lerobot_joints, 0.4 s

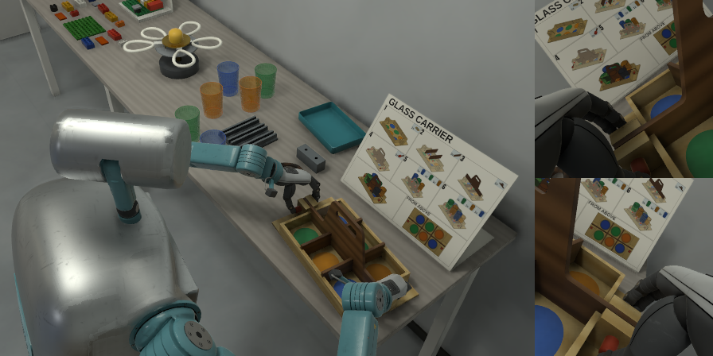R joints 55 44 -49 109 34 -65 53, 593 -185 43, 12 20 -97, 99 4 13, 54, tips 15 12 124, 21 82 126, 4 81 125. L joints 55 40 -50 111 28 -71 60, 585 161 47, 14 -20 -97, -99 -2 -13, 54, tips 15 -14 124, 21 -83 126, 4 -83 125. Torso joints 209. Base. Camera 32 -638 1086, 34 63 -70, 88 -47 1
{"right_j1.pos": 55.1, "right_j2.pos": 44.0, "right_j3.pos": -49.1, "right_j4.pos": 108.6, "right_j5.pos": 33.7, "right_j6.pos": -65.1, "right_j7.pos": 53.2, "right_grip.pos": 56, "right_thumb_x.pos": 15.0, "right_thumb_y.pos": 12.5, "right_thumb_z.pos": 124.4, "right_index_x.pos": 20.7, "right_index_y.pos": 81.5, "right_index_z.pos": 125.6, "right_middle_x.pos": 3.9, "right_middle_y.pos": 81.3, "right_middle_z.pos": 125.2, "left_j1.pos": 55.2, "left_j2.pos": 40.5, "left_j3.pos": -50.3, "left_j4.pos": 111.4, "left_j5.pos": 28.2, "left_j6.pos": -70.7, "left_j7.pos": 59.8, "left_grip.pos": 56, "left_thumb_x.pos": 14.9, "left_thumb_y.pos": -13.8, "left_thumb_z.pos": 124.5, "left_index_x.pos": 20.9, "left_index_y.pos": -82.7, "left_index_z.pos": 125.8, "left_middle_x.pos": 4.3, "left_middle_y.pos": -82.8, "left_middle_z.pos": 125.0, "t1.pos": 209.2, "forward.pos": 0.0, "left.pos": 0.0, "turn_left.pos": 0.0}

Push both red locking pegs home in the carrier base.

{"right_j1.pos": 55.4, "right_j2.pos": 43.0, "right_j3.pos": -49.2, "right_j4.pos": 107.0, "right_j5.pos": 33.1, "right_j6.pos": -64.7, "right_j7.pos": 53.2, "right_grip.pos": 41, "right_thumb_x.pos": 22.3, "right_thumb_y.pos": 48.8, "right_thumb_z.pos": 115.3, "right_index_x.pos": 19.8, "right_index_y.pos": 59.6, "right_index_z.pos": 121.7, "right_middle_x.pos": 3.8, "right_middle_y.pos": 67.7, "right_middle_z.pos": 123.0, "left_j1.pos": 55.5, "left_j2.pos": 40.0, "left_j3.pos": -50.3, "left_j4.pos": 109.9, "left_j5.pos": 28.3, "left_j6.pos": -69.7, "left_j7.pos": 59.1, "left_grip.pos": 41, "left_thumb_x.pos": 15.4, "left_thumb_y.pos": -48.9, "left_thumb_z.pos": 115.5, "left_index_x.pos": 20.4, "left_index_y.pos": -62.1, "left_index_z.pos": 122.3, "left_middle_x.pos": 4.8, "left_middle_y.pos": -67.2, "left_middle_z.pos": 122.0, "t1.pos": 209.0, "forward.pos": 0.0, "left.pos": 0.0, "turn_left.pos": 0.0}
